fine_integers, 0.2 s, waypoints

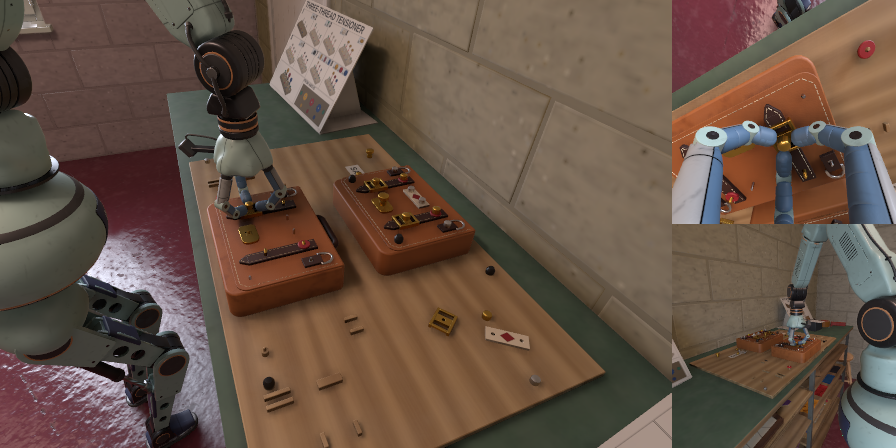R 261 -333 78, 0 0 -100, 97 25 0, 19, tips 0 -18 133, 15 9 132, -16 9 132. Base. Camera 2 -853 503, 52 58 -63, 76 -65 3
26071,-33255,7781,19172,24872,-20,1948,0,-1760,13265,1518,863,13235,-1581,895,13221,0,0,0

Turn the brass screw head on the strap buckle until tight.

26078,-33251,7776,12960,28602,-15,1947,0,-1729,13256,1480,815,13183,-1595,894,13215,-2,-15,0
